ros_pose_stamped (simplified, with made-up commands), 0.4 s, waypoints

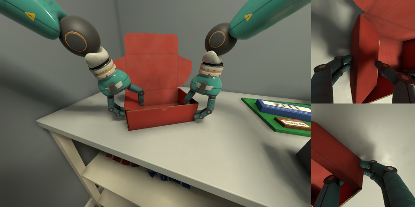R 521 -148 853, 5 7 -100, -55 -83 -9, 4, tips 0 -19 147, 12 0 138, -12 4 145. L 532 89 877, 34 -29 -90, 21 -90 37, 56, tips 0 37 145, 12 -34 146, -12 -38 146. Base. Head 0 28. Camera 199 0 1067, 88 0 -47, 0 -100 0
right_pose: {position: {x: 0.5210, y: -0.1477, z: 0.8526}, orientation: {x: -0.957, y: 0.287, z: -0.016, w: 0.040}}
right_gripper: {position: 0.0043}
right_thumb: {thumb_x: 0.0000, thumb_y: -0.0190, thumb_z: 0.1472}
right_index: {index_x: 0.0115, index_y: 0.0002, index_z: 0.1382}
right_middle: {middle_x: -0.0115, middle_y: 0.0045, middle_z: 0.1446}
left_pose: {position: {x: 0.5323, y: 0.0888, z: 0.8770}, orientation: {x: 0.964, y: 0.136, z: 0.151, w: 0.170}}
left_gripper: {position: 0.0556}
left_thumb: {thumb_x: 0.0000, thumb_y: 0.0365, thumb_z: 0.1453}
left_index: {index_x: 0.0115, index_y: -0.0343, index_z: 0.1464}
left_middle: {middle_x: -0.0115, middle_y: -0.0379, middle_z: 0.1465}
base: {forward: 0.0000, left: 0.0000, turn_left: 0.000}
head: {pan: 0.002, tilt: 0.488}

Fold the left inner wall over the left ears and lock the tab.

right_pose: {position: {x: 0.5208, y: -0.1478, z: 0.8474}, orientation: {x: -0.957, y: 0.286, z: -0.013, w: 0.038}}
right_gripper: {position: 0.0000}
right_thumb: {thumb_x: 0.0000, thumb_y: -0.0109, thumb_z: 0.1452}
right_index: {index_x: 0.0115, index_y: -0.0087, index_z: 0.1334}
right_middle: {middle_x: -0.0115, middle_y: 0.0041, middle_z: 0.1445}
left_pose: {position: {x: 0.5320, y: 0.0893, z: 0.8742}, orientation: {x: 0.969, y: 0.134, z: 0.147, w: 0.144}}
left_gripper: {position: 0.0325}
left_thumb: {thumb_x: 0.0000, thumb_y: 0.0288, thumb_z: 0.1442}
left_index: {index_x: 0.0115, index_y: -0.0278, index_z: 0.1454}
left_middle: {middle_x: -0.0115, middle_y: -0.0314, middle_z: 0.1455}
